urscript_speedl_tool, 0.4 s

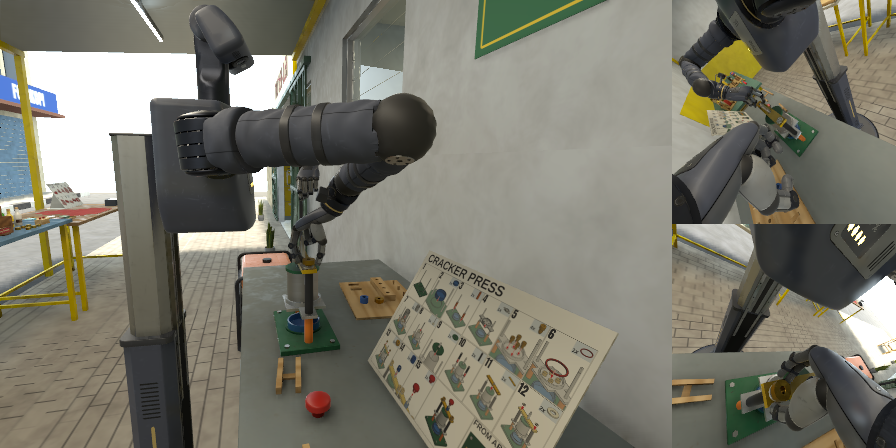R -65 233 820, 1 100 0, -90 1 44, 37, tips 14 21 124, 23 73 125, 6 72 125, -9 41 58, -22 40 52. L -112 134 1205, 0 100 0, 10 0 99, 20, tips 16 -22 107, 17 -72 108, 6 -43 74, -10 -40 66, -21 -39 60. Base. Camera 466, 0 17 98, 100 -1 0

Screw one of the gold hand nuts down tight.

speedl(in_tool([0.000, 0.003, -0.001, 0.00, 0.01, -2.05]), a=5) # right
rq_move(141) # right
set_thumb([0.000, 0.000, 0.000]) # right
set_index([0.000, 0.000, 0.000]) # right
set_middle([0.003, -0.002, 0.000]) # right
set_ring([0.001, -0.003, 0.011]) # right
set_little([-0.003, -0.001, 0.008]) # right
speedl(in_tool([0.000, 0.000, 0.000, 0.00, 0.00, 0.00]), a=5) # left
rq_move(202) # left
set_thumb([0.000, 0.000, 0.000]) # left
set_index([0.000, 0.000, 0.000]) # left
set_middle([0.000, 0.000, 0.000]) # left
set_ring([0.000, 0.000, 0.000]) # left
set_little([0.000, 0.000, 0.000]) # left
set_base([0.000, 0.000, 0.000])
